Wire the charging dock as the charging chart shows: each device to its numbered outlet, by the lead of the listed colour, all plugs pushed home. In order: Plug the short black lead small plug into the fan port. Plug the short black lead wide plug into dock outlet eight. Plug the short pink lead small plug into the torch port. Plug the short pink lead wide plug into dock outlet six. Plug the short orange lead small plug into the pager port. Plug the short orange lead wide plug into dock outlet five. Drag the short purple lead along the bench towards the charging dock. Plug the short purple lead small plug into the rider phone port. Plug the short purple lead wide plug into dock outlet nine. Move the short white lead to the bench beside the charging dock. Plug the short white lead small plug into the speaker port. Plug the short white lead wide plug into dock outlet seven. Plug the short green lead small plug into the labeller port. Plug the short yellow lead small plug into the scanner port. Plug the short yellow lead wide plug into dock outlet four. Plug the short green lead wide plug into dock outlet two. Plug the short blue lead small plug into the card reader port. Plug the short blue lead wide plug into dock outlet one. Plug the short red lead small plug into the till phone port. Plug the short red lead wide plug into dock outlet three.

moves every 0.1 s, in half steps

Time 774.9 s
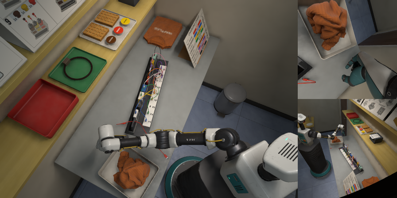C563 R444785326484582555484553417012t514528625i515565625m507544575r490540566l479539559e526760320

R504538498e498546503
R504536498e498544503
R503534500e496544505
R503526500e492542504
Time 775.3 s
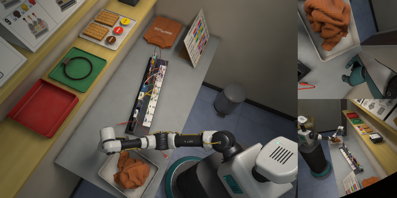C563 R444794325484582555484553417012t514528625i515565625m507544575r490540566l479539559e525770320

Re492526504
hold
R503490500
hold
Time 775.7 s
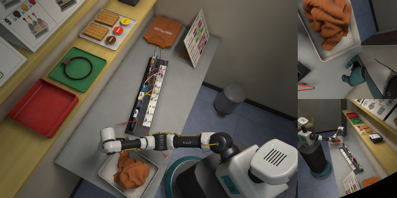C563 R444795326483582555483553417012t514528625i515565625m507544575r490540566l479539559e524774321

hold
hold
B502497500
B509488500
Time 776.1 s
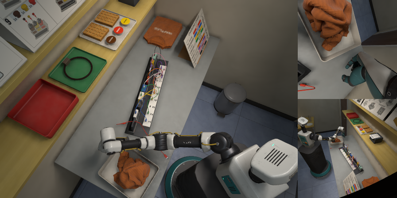C563 R444795326484582555483553417012t514528625i515565625m507544575r490540566l479539559e524774321

B518478501
B523472501
B520476501
B510487500
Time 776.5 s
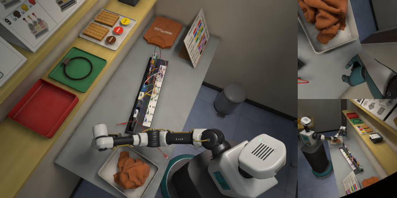C563 R432797331484582555484553416012t514528625i515565625m507544575r490540566l479539559e513773326

hold
hold
hold
hold
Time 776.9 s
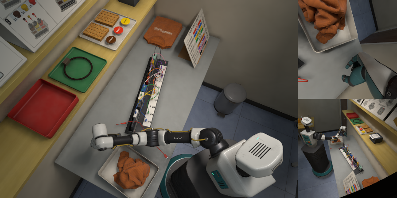C563 R433794330483582555483553417012t514528625i515565625m507544575r490540566l479539559e513774326

hold
hold
hold
hold
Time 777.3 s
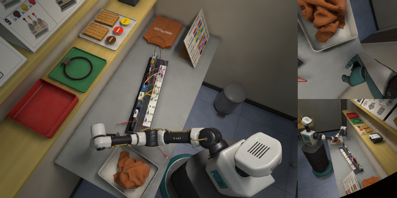C563 R431796331484582555484553417012t514528625i515565625m507544575r490540566l479539559e512773326

hold
hold
R521514522490506490500
R542530544481510479500
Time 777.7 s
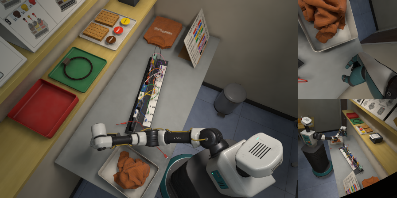C563 R433796332486583554484551416012t514528625i515565625m507544575r490540566l479539559e512774328

R559542564475514470500
R565544567475514470500
R566544565476512469500
R567546563480510471500
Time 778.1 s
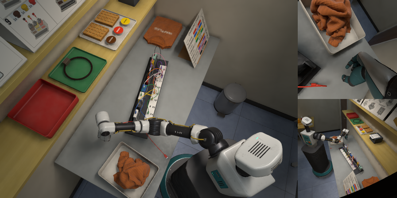C563 R445806344508591540485540410012t514528625i515565625m507544575r490540566l479539559e518773345

R564550561483506474500
R559556557490498477500
R545564546496484482500
R532572533502470488500
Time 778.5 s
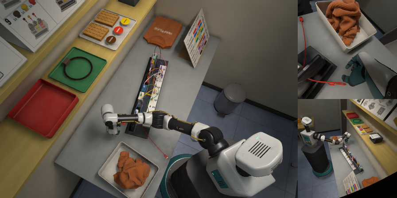C563 R457818355522592533493535407012t514528625i515565625m507544575r490540566l479539559e523773354

R519564518505464494500
R514546508507466498500
R507522501506478499500
R506506499
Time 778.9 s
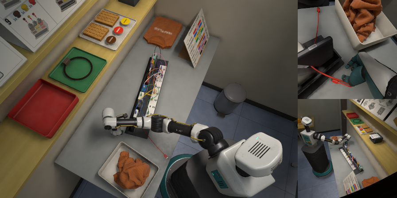C563 R459829358517590540514538408012t514528625i515565625m507544575r490540566l479539559e522777349

hold
hold
hold
R503496500
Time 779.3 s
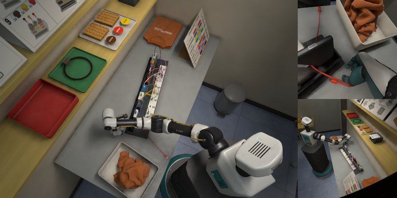C563 R459829358517590540514538409012t514528625i515565625m507544575r490540566l479539559e522777349

R505498507
R508502516
R510504526500498503500
R510504529
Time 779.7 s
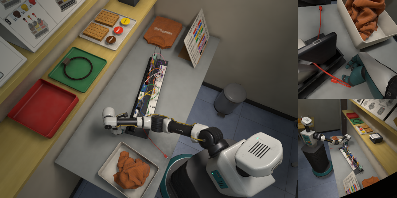C563 R460830361516590540514538409012t514528625i515565625m507544575r490540566l479539559e522776350

R510504529
R510504529
R512504527
R510502526499498502500
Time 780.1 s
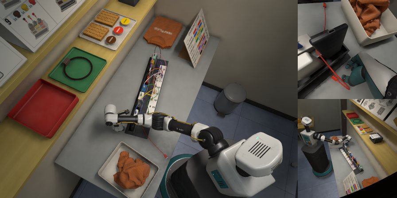C563 R461831367516590541515538409012t514528625i515565625m507544575r490540566l479539559e523775353

R509500520
hold
R504496501
hold
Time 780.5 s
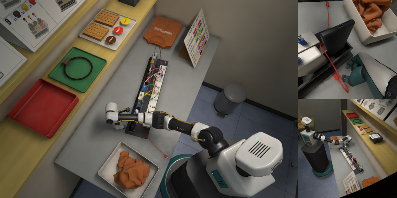C563 R462832370515590540515538409012t514528625i515565625m507544575r490540566l479539559e524775354

hold
hold
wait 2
R504480488
R503464480
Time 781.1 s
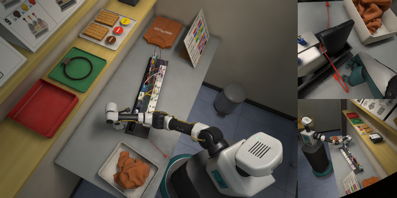C563 R461831369515590540515538409012t514528625i515565625m507544575r490540566l479539559e524775355

R505450481
R506448489
R504450495
R504456498
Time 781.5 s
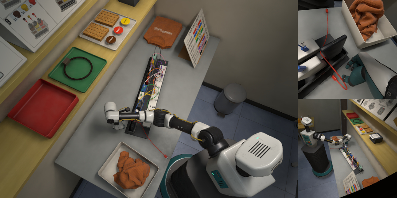C563 R462822367515590540515538409012t514528625i515565625m507544575r490540566l479539559e525773358

R503472500
R503486500
hold
hold
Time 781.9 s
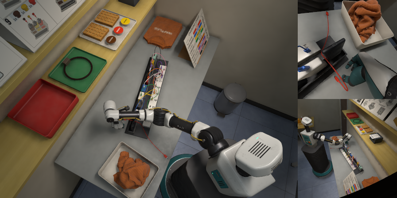C563 R461819367515590540515538409012t514528625i515565625m507544575r490540566l479539559e525772359

hold
hold
hold
hold
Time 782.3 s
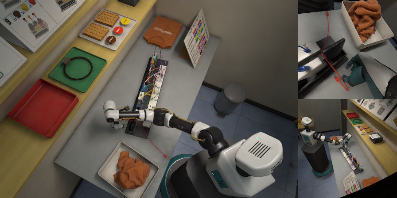C563 R461819367515590540515538409012t514528625i515565625m507544575r490540566l479539559e525772359

hold
hold
R501492506503514502500
R498488512503528505500
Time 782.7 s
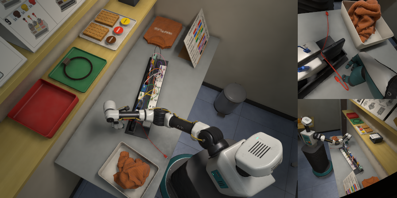C563 R461819367516590540513539409012t514528625i515565625m507544575r490540566l479539559e525772359

R496486518503538505500
R496488518502538504500
R494492521503536505500
R493498525503534505500
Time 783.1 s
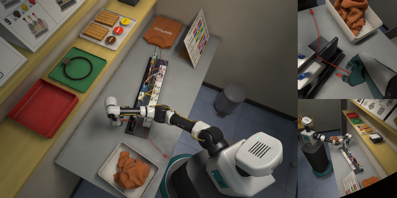C563 R460817371523590537488541409012t514528625i515565625m507544575r490540566l479539559e527769363

R496514525503528505500
R501532521502518504500
R506544518500508503500
R510548513
